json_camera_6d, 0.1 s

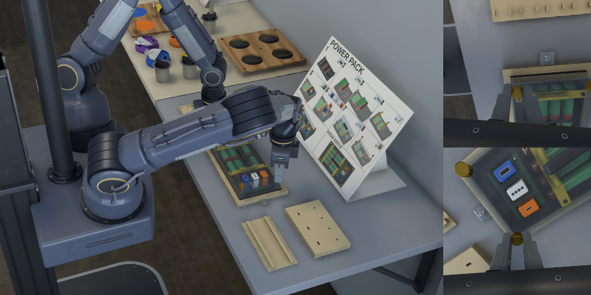R 153 75 1686, -2 78 63, 14 -62 77, 15. L -24 -33 1816, -1 78 63, 98 -11 16, 15. Base. Camera 1169, 2 -78 -63
{"right": {"position": [0.153, 0.075, 1.686], "rotation": [-0.989, -0.105, 0.101, 0.144, -0.619, 0.772], "gripper": 0.015}, "left": {"position": [-0.024, -0.033, 1.816], "rotation": [-0.196, -0.618, 0.761, 0.981, -0.112, 0.161], "gripper": 0.015}, "base": [0.000, 0.000, 0.000]}

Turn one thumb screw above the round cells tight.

{"right": {"position": [0.153, 0.077, 1.687], "rotation": [-0.768, -0.413, 0.489, 0.640, -0.473, 0.606], "gripper": 0.000}, "left": {"position": [-0.024, -0.032, 1.817], "rotation": [0.337, -0.586, 0.737, 0.941, 0.222, -0.254], "gripper": 0.009}, "base": [0.000, 0.000, 0.000]}
